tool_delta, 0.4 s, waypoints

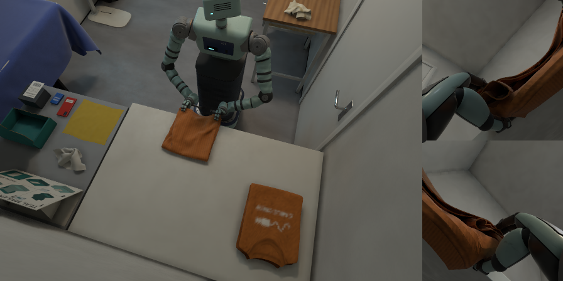R -158 1310 797, -29 -4 -96, 0 -100 4, 44, tips 13 7 105, 18 65 105, 4 63 105. L 39 1311 736, -29 -5 -96, -2 100 -4, 43, tips 13 -9 105, 17 -66 105, 4 -63 105. Base. Camera 1315, 1 91 42, 100 -1 0

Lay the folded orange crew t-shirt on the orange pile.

R501500501501500499487t500506500i500491500m500492500 L500500500499500501486t500493500i501509500m500508500 B500500500
